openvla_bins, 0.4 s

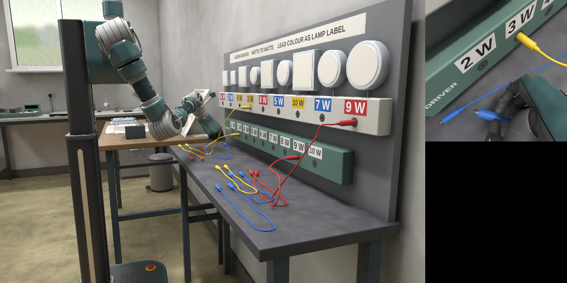R 20 -19 1506, 14 64 76, 68 49 -54, 1, tips 18 35 106, 18 57 108, 6 45 62, -10 43 56, -22 42 51. Base. Camera 1085, -3 -98 -18

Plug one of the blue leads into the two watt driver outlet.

129 123 109 147 167 163 0 128 128 128 128 128 128 128 128 128 128 128 128 128 128 128 128 128 128
